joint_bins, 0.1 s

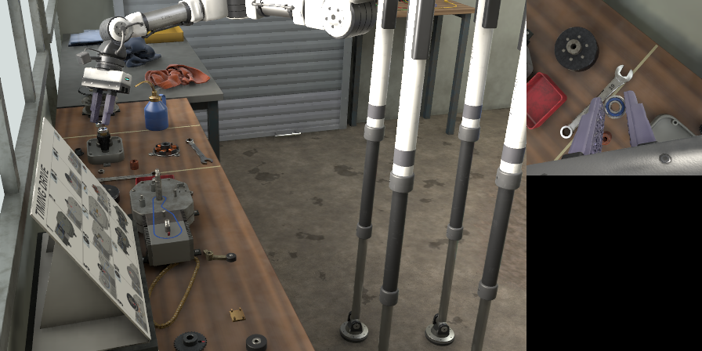R joints 49 89 -96 86 -75 60 -34, 850 39 153, 18 43 -88, 92 -39 0, 23. Torso joints 635. Base. Camera 491 1485 690, -3 -90 -43, -100 3 0

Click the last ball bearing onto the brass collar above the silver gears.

129 126 130 115 133 138 106 0 128 128 128 128
